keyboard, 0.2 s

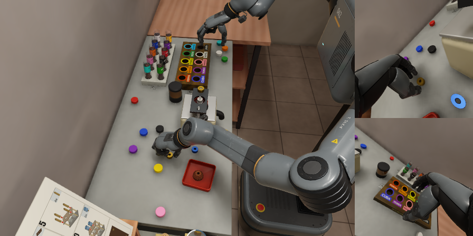R 135 646 968, -1 100 0, -99 -1 16, 73, tips 17 2 123, 28 91 125, 6 91 125, -13 40 67. L -46 802 518, 1 100 0, 93 -1 -36, 31, tips 17 -23 124, 26 -71 125, 6 -70 124, -13 -40 66. Base. Camera 1642, -2 76 65, 100 2 0

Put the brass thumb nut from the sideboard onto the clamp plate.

L> f9 w5
